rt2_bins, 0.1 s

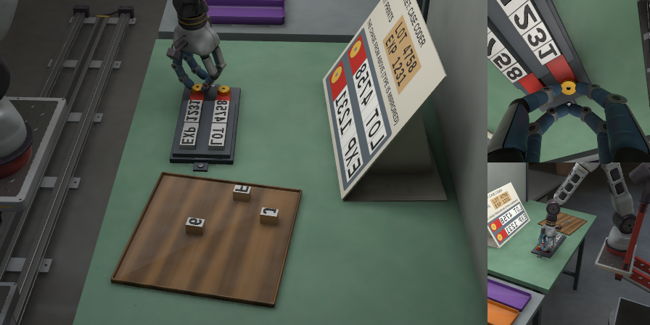R 691 251 43, 7 12 -99, -89 46 0, 19, tips 18 -17 146, 18 18 146, -18 6 142, -18 -6 142. Camera 857 -1201 927, -4 80 -60, 100 5 -1

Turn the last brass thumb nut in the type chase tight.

0 129 126 128 128 128 93 247 128 129 128 128 127 128 128 128 128 128 128 128
